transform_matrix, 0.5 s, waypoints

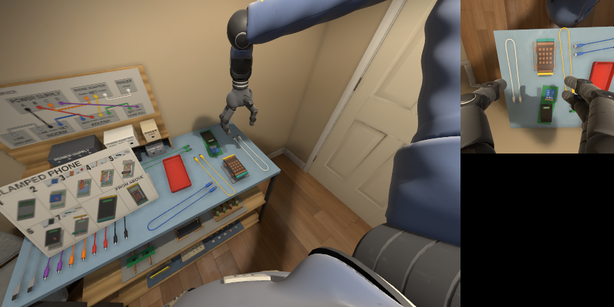R 696 -211 280, 0 -1 -100, -18 98 -1, 107, tips 0 -70 177, 15 60 178, -15 60 178. Base. Head -15 45. Camera 134 -26 695, 68 -17 -71, -25 -97 0
matrix: -0.985 -0.175 0.000 0.696 -0.175 0.985 -0.006 -0.211 0.001 -0.006 -1.000 0.280; gripper: 0.107; thumb: 0.000 -0.070 0.177; index: 0.015 0.060 0.178; middle: -0.015 0.060 0.178
base: 0.000 0.000 0.000
head: -0.254 0.788

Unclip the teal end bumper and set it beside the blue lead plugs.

matrix: -0.944 -0.329 0.002 0.629 -0.329 0.945 -0.001 -0.214 -0.002 -0.001 -1.000 0.172; gripper: 0.093; thumb: 0.000 -0.061 0.177; index: 0.015 0.056 0.178; middle: -0.015 0.056 0.178
